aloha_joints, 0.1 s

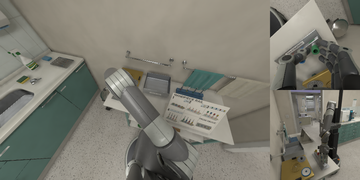R joints -66 57 -17 79 8 49 -23, 446 554 93, 6 7 -100, 60 79 9, 30, tips 0 -27 176, 30 25 178, 0 26 178, -30 25 178. Torso joints 845. Base. Camera 8 181 903, 54 19 -82, 33 -95 0
[-1.158, 0.996, -0.301, 1.377, 0.140, 0.850, -0.405, 0.20, 0.000, -0.027, 0.176, 0.030, 0.025, 0.178, 0.000, 0.026, 0.178, -0.030, 0.025, 0.178, 0.845, 0.000, 0.000, 0.000]

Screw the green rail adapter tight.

[-1.171, 1.001, -0.318, 1.379, 0.160, 0.847, -0.344, 0.20, 0.000, -0.028, 0.176, 0.030, 0.025, 0.178, 0.000, 0.025, 0.178, -0.030, 0.025, 0.178, 0.845, 0.000, 0.000, 0.000]
